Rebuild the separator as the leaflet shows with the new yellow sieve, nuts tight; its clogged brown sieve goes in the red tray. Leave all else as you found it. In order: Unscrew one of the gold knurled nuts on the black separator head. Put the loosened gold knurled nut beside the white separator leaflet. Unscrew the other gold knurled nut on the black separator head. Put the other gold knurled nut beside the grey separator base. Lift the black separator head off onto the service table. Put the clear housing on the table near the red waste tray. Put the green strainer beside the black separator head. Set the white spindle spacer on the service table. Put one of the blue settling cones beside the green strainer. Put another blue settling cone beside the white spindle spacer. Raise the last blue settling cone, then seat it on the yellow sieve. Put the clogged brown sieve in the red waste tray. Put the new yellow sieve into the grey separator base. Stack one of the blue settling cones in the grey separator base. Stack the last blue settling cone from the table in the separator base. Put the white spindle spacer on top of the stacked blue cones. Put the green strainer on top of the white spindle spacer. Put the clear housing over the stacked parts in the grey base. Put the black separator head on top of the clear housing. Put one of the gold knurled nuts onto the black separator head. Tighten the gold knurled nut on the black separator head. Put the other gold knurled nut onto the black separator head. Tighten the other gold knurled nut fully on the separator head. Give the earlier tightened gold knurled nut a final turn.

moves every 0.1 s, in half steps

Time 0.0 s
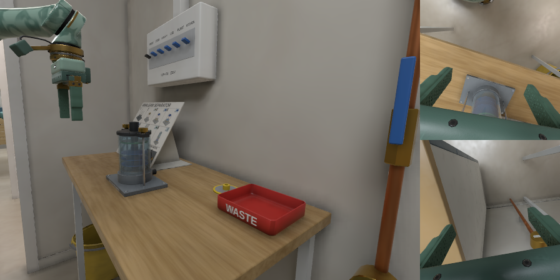C508 R560528265500600499431500572110e524489205 L414508381500600501431499572110e342456385

hold
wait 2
Re498496500 Le500496500
Re498492500 Le500492500
Re496488500 Le500488500
R498502500e496488498 Le500488500
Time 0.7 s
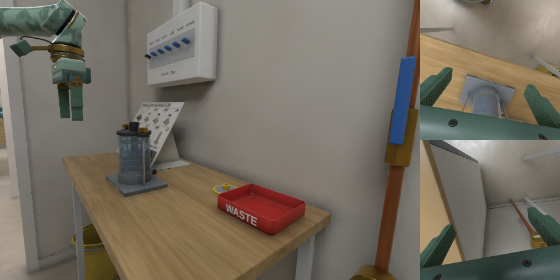C508 R560528265500600499431500572110e524487205 L414508381500600501431499572110e342455385

Re496486498 L498502498e500486500
Re494484500 Le500484500
Re494480500 Le500480500
Re494478500 Le500478500
Re494478500 Le502478500
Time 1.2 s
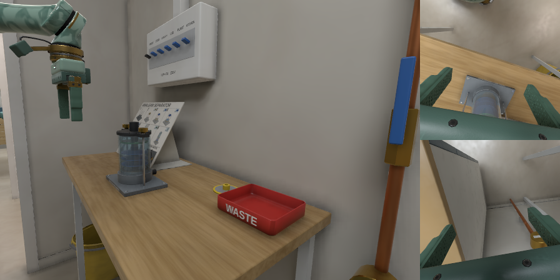C508 R560529265500600499431500572110e522482205 L414509381499600501431499572110e342450385

Re492476501 Le502476500
Re492476501 L500500500e502474500
Re492474503 Le502472500
Re492472503 Le502472500
Re492472505 Le504472500
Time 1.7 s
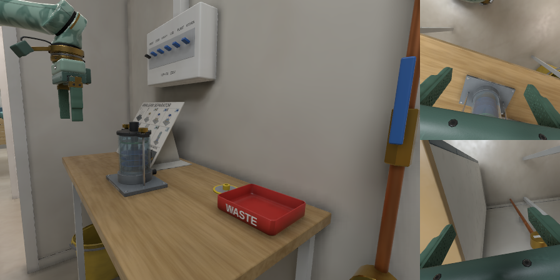C508 R560529265499600499431500572110e520475205 L414509381499600501431499572110e343442385

Re492472505 Le504472500
Re492472505 Le504472498
Re492474505 Le504474498
Re492476505 Le504476500
Re492476507 Le504474500
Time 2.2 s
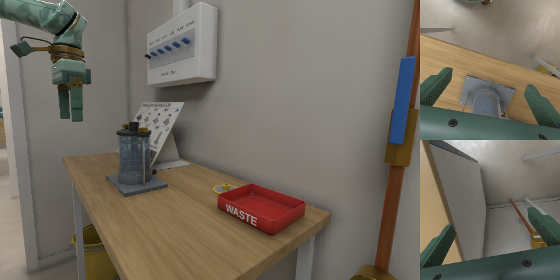C508 R560529265500600499431500572110e518468207 L414509381499600501431499572110e345435384

Re493476509 Le506474500
Re493474509 Le506474500
Re493474509 Le506474500
Re493476509 L498498500e506474500
Re493478511 Le506476500
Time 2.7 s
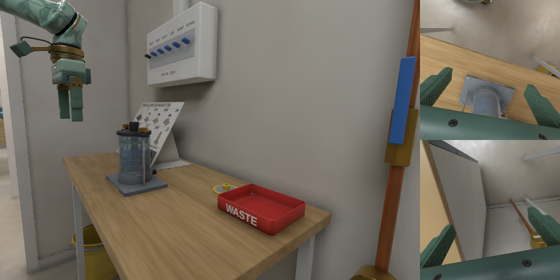C508 R560529265499600499431500572110e516462210 L414509381499600501431499572110e347428384

R500498500e491478511 Le508476499
Re491476513 Le508476499
Re491474513 L500498498e510474499
Re491476513 Le510476499
Re493480511 Le506480500
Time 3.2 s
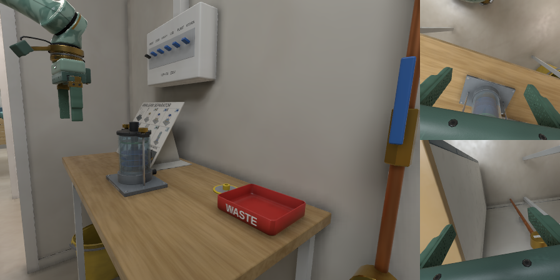C508 R560529265500600499431500572110e514455213 L414509381499600501431499572110e350421384

R500498500e495486508 L498496500e504486500
R500496500e494488506 Le502488500
Re494490506 Le504490500
hold
Re498492502 Le502494500
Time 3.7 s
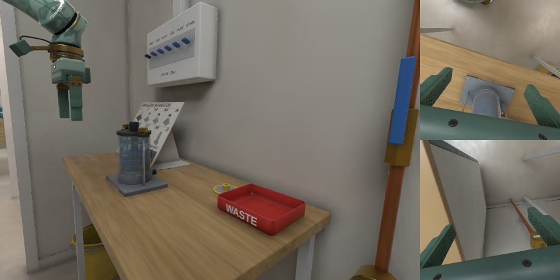C508 R560529265500600499431500572110e512452216 L414509381499600501431499572110e351419384

hold
hold
hold
hold
R494494502500504500500 L506496494500518500500e498512502
R486490505500510500500 L513496487500542500500e494528502
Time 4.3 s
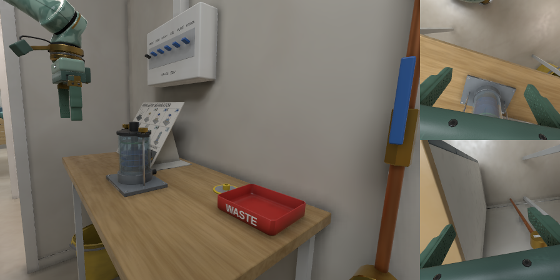C508 R560529265500600499431500572110e512452215 L414509381499600501432499573110e351419384

R479486509500516500500 L519496481500568498500e500532502
R471482512500520500500e501492484 L522494474500588498500
R459478519500528500500 L526496470502600500500
R449474523500536502460 L530494468502604500460e530508500
R442464528502542502460 L532490468500606498460e528500500
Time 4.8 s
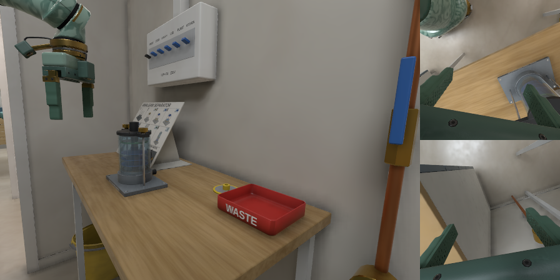C508 R551523270500600499450501587089e513448212 L421507374500600501510499600092e355425384

R432464531500546500460 L528494468500606498460
R430464531500548500472 L528494468500606500472
R432460533500548502500 L530492470500606500500
R430464531500550502500 L530494468500606500500
R430462533500550502500 L530494468500606498500
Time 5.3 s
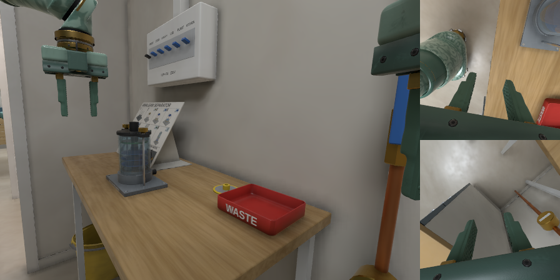C508 R535515277500600500488500599042e514444210 L428506366500600500584500554042e363428384

R430462533500548502500 L530494468500606498500
R432464533500546502500 L528494470502606498500e532508494
R438466530500544502500 L528494470502606498500
R444470526500540502500 L530494468500606500500
R453476519500532500500 L530496468500608500500
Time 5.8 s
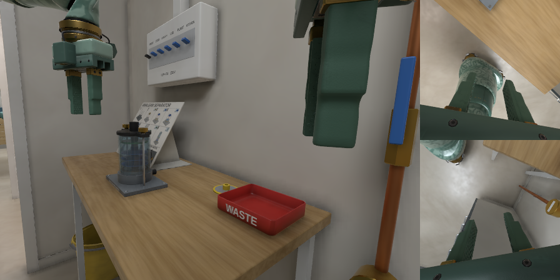C508 R517506286500600500531500595042e515439215 L437505358500600500591500459042e372431382

R467480516500524500500 L530494470500608498500
R477486512500518502500 L528492470500606498500
R482490507500512502500 L528494468500606498500
R490494503500506500500 L530494468502606498500
L530494468502606498500
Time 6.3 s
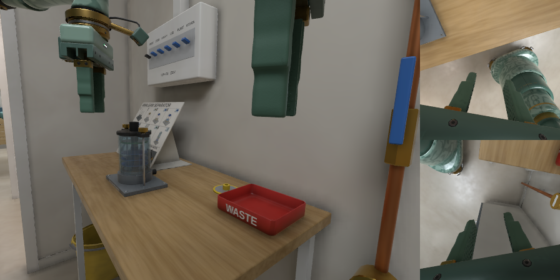C508 R510502289500600500548500588042e515437218 L446503349500600500504500400042e381436379

L528494470500602500500
L526494472500596500500
L521496479500576498500e523508488
L515496483500554498500
L507496491500528500500
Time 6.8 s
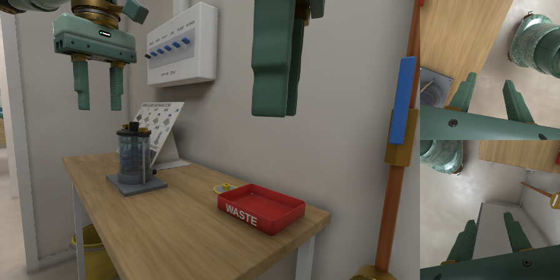C508 R510502289500600500548500588042e515437218 L452502342500600500433500426042e388439376

hold
hold
L498500500500500498500
hold
hold
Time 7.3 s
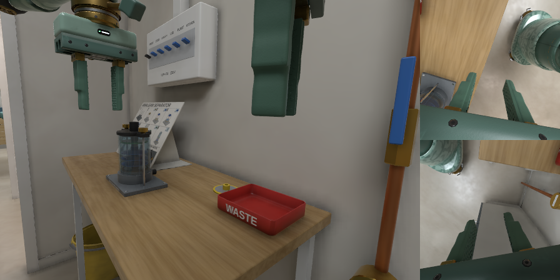C508 R510502289500600500548500588042e515437218 L452502342500600500430500429042e388440376

hold
B502504499
B505512498
B509520497
B513527496
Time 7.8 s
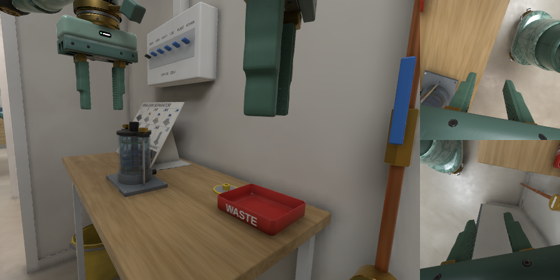C508 R508502293500600500548500588042e513437222 L451502346500600500429500429042e387440380

B516535495
B519542494
B521547493
B523552492
B525556491
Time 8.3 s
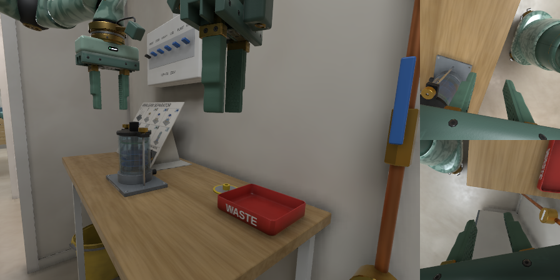C508 R501502315500600500550500586042e504437243 L445502369500600500428500431042e382440404

B527558491
B528559491
R500500500 B527560491
B526558491
B526556492
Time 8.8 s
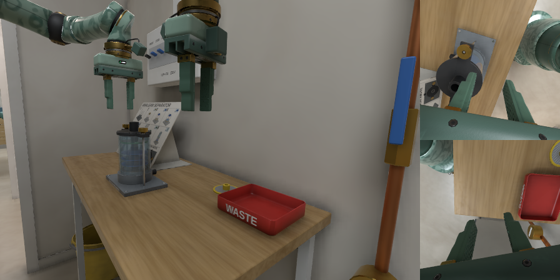C508 R492502341500600500553500585042e493437272 L438502397500600500426500433042e376440437

B524552492
B522548493
B519542494
B516536494
B513529495
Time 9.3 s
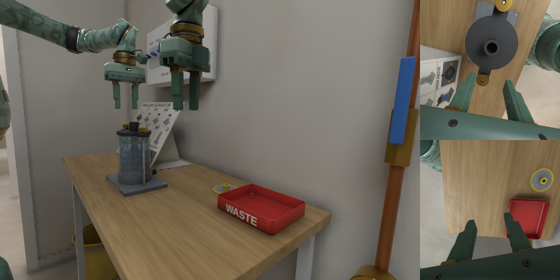C508 R485502365500600500555500583042e484437295 L433502423501600500424500435042e371440463

B509521497
B506512499
hold
hold
hold
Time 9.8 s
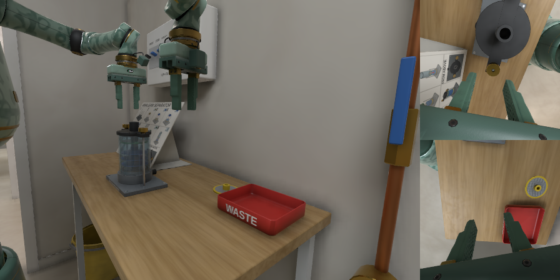C508 R484502373500600500556500583042e482437301 L431502430500600500423500436042e371440470

hold
hold
hold
hold
hold
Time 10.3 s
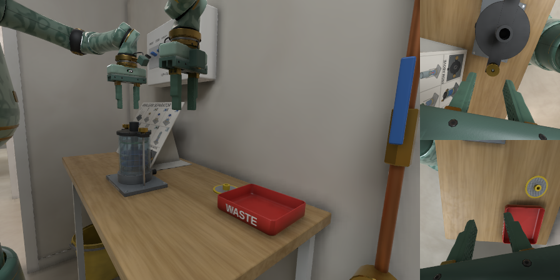C508 R484502372500600500556500583042e482437301 L431502430500600500423500436042e371440470

hold
L496514500
L496532498
L494552496
L492564495
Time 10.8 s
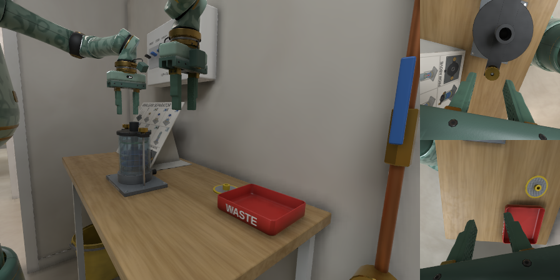C508 R484502372500600500556500583042e483437301 L431508430500600500424500436042e370444469

L494556496
L496536498500500500500
L498516500
L500504500500500500460
L500500500500500500460
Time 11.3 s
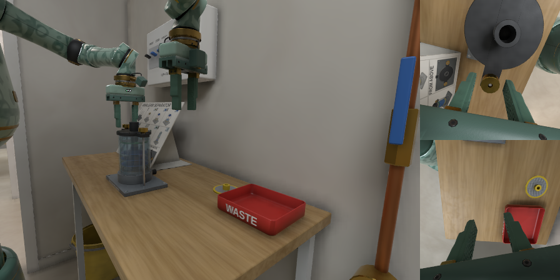C508 R484502372500600500556500583042e483437301 L430517429500600500423500436040e370450468

L500498500500500500460
L500498500
L500498500500496500500
L500498500500476500500
L500498500500450500500
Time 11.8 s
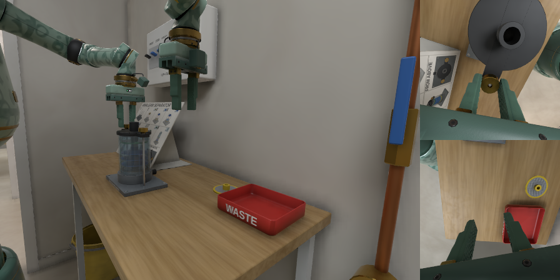C508 R484502372500600500556500583042e482437301 L430517429500600500428500430026e370449468

L500498500500420500500
L500498500500396500500
L500498500500386502500
L500498500500386502500
L500498500500386502500
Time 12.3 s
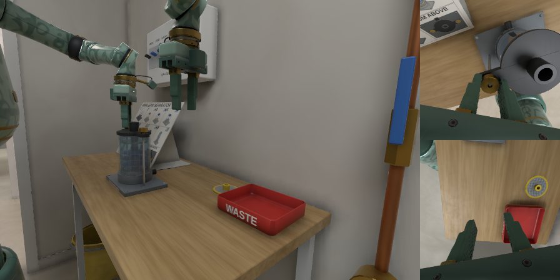C508 R484502372500600500556500583042e482437301 L430517429500600500523500403026e371446468

L500498500500384502500
L500498500500384502500
L500498500500384502500
L500498500500384502500
L500498500500384502500
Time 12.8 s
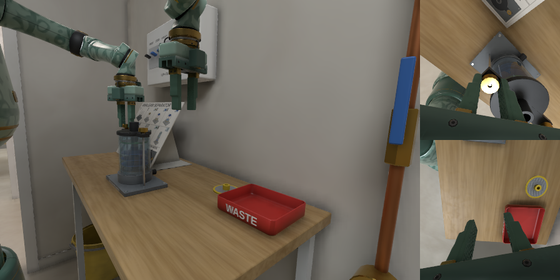C508 R483502372500600500556500583042e482437301 L430517429500600500597500475026e372442468

L500498500500384502500
L500498500500384502500
L500498500500384502500
L500498500500386502500
L500498500498384502500
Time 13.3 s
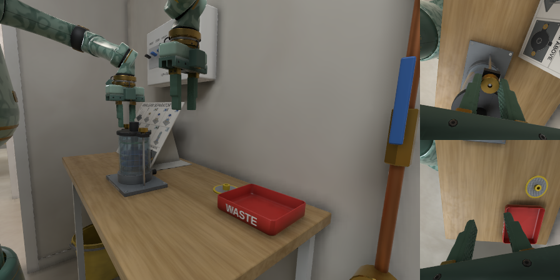C508 R483502372500600500556500583042e482437301 L430517429501600500568499573026e374437468

L500498500498384502500e512474495
L500498500498384502500
L500498500498384502500
L500498500498384502500
L500498500498384502500
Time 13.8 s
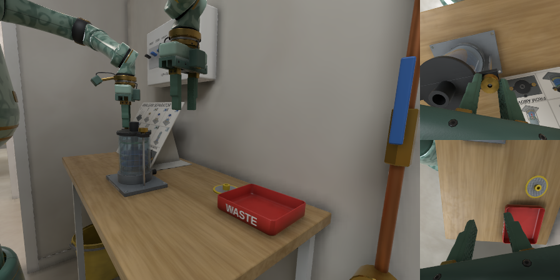C508 R484502372500600500556500583042e483437301 L430517429500600500467500594026e376431467

L500498500498384502500
L500498500500384502500
L500498500500384502500
L500498500500388500500
L500498500500410500500
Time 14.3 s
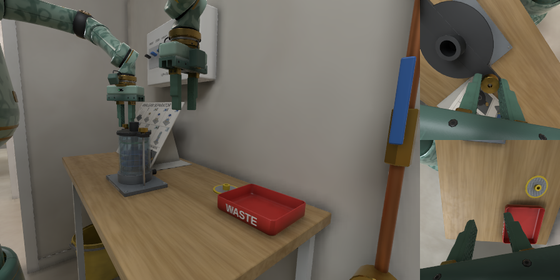C508 R484502372500600500556500583042e483437301 L430517429500600500404500527026e378425465

L500498500500436502500
L500498500500464502500
hold
hold
hold
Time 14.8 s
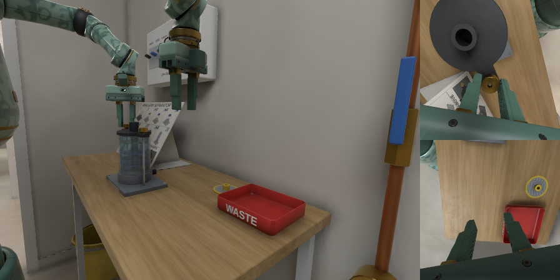C508 R484502372500600500556500583042e483437301 L430517429500600500400500496026e379424464

L500498500500532500511
L500498500500566500500
L498500500500594500500
L498500500500610498500
L498500498500618498500
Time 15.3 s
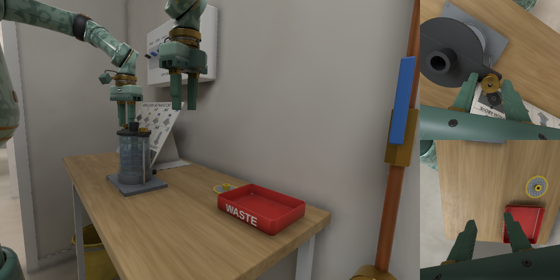C508 R484502372500600500556500583042e483437301 L430517429500600499418500557037e377428466

L498500498502620498500
L500500500502620498500
L500500500500620500500
L498500500500620500500
L498500500500620498500e494514502
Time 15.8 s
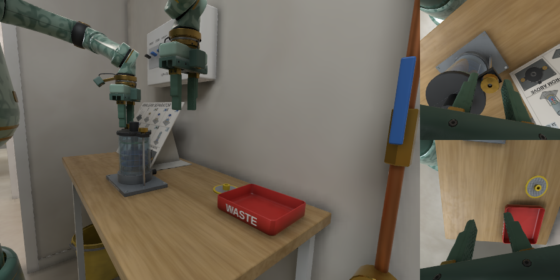C508 R484502372500600500556500583042e483437301 L430517429500600499526501596037e375434468

L500498500500620498500
L500498500502620498500
L500500498500620498500
L498500498500620498500
L498500500500620498500
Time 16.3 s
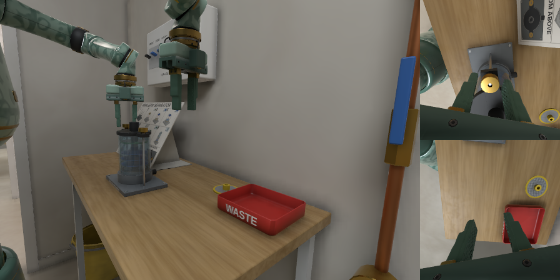C508 R484502372500600500556500583042e482437301 L430517429500600499598500518037e373438468

L500500500502620498500
L500500500502620498500
L500498500500620498500
L500498500500618498500
L498500500500620498500
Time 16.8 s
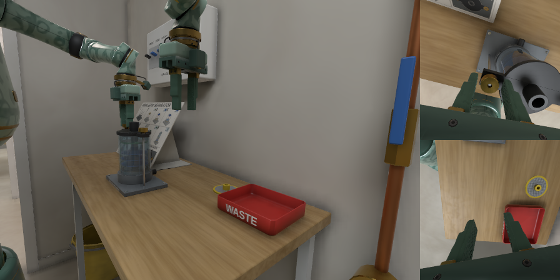C508 R484502372500600500556500583042e482437301 L430517429500600500559500419037e371444468

L498500498500620500500
L500500498500620498500
L500500500500620498500
L498500500500616498500
L500498500500600498500
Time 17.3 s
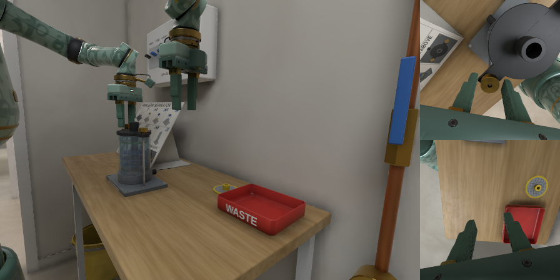C508 R484502372500600500556500583042e482437301 L430517429500600499455499410037e370448468

L500498500502576498463
L500498500500514500500
L498500500500452500500
L498500500500410500500
L498500500500390502500e506478504
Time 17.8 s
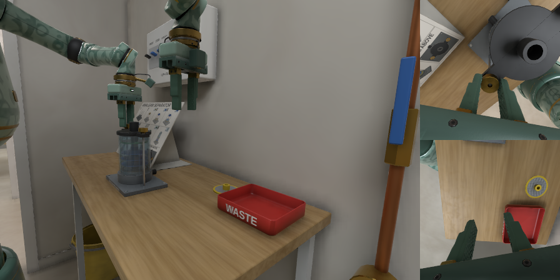C508 R484502372500600500556500583042e482437301 L430517429501600500468500405025e370448468

L498500500500382502500
L498500500498380502500
L498500500498380502500
L498500500500380502500
L498500500500380502500
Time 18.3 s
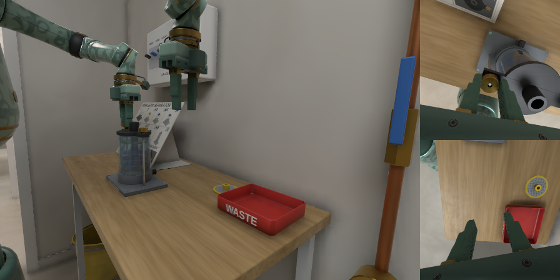C508 R484502372500600500556500583042e483437301 L430517429500600500571500429025e371443468

L498500500500380502500
L500500498500380502500
L500500498500380502500
L500500498498380502500
L500500498498380502500
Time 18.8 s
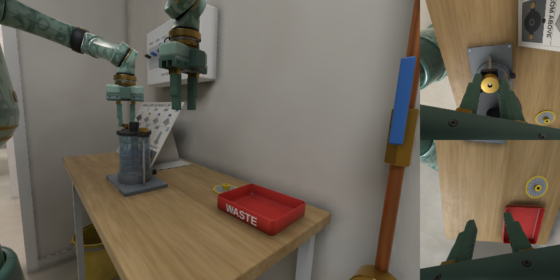C508 R484502372500600500556500583042e483437301 L430517429501600500590500544025e373439468

L500500500500380502500
L500500500500380502500
L500500500500380502500
L498500500498380502500e510474495
L498500500498380502500
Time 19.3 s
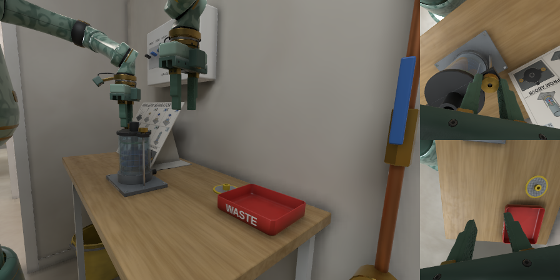C508 R484502372500600500556500583042e482437301 L430517429500600500511500599024e375433467

L498500500498380502500
L500500500500380502500
L500500500500380502500
L500500500500380502500
L498500500500382502500
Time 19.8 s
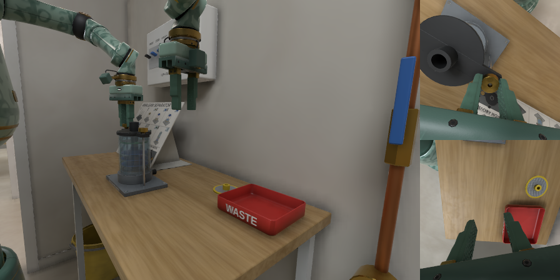C508 R483502372500600500556500583042e482437301 L430517429500600500410500543024e378427466

L498500500500398502500
L498500500500420502500
L500500500500454500500
hold
hold
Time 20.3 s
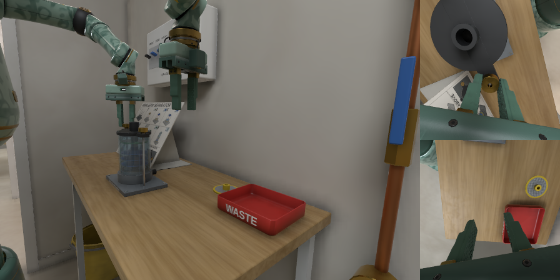C508 R484502372500600500556500583042e482437301 L430517429501600500400501496024e379423464

hold
L498500500500532500513
L498500498500566500500
L500500498500592500500
L500498500500610500500
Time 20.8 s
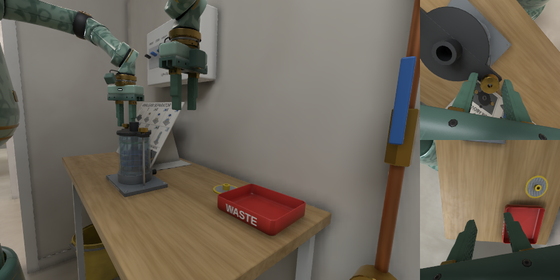C508 R484502372500600500556500583042e482437301 L430517429500600500412500547037e378426465

L500498500500620498500
L500500500500620498500
L498500500500620498500
L498500500500620498500
L500500500500620498500
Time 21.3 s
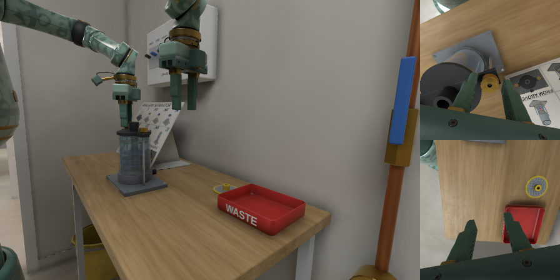C508 R484502372500600500556500583042e482437301 L430516429500600499493501600037e375432468

L500500498502620500500
L500498498502620498500
L500498498500620498500
L498500500500620500500
L498500502500620498500
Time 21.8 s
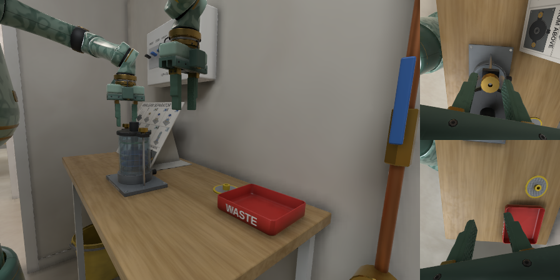C508 R484502372500600500556500583042e482437301 L430516429500600500592500539037e373438468

L500500500500618498500e494512502
L500500500502620498500
L500498498502620498500
L498500500500620498500
L500500500500620498500
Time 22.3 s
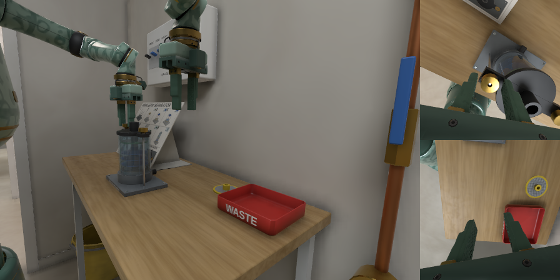C508 R484502372500600500556500583042e483437301 L430517429500600500575500434037e372442468

L498500500500620498500
L500498500500620498500
L500500498500620500500
L500500500502620498500
L498500500500616498500
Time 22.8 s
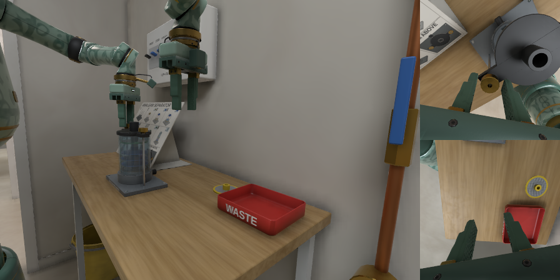C508 R484502372500600500556500583042e483437301 L430517429500600500484500401037e370447468

L498498500500600498500
L498500500500574500463
L500500500500514500500
L500500498500454500500
L500500498500410500500
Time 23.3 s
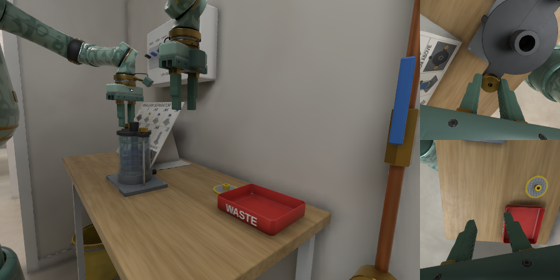C508 R484502372500600500556500583042e483437301 L430516429500600500458500409025e370449468

L500500498500388502500
L500500500500382502500
L500500500500380502500
L500500500500380500500
L500500500500380500500
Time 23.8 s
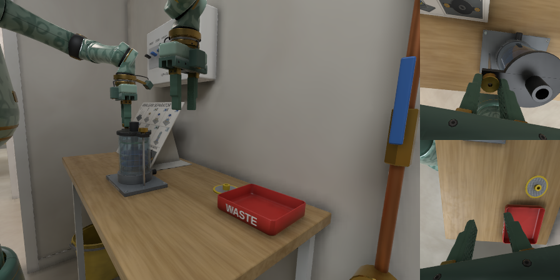C508 R484502372500600500556500583042e483437301 L430516429500600500563500422025e371445468

L500500500500380502500e510476499
L500500500500380502500
L500500500500380502500
L500500500500380502500
L500500500500380502500
